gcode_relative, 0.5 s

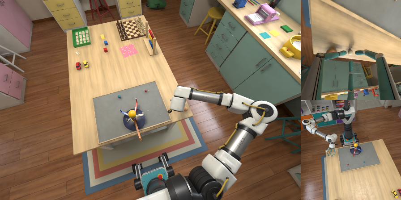R 563 -359 47, 33 -38 -87, 93 -6 37, 34, tips 0 -23 200, 20 12 199, -20 12 200. Base. Camera 261 -27 927, 40 -12 -91, -31 -95 -1

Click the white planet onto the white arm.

G91 G1 X6.0 Y-7.5 Z-26.7 A0.0 B0.0 C0.0 S33.7
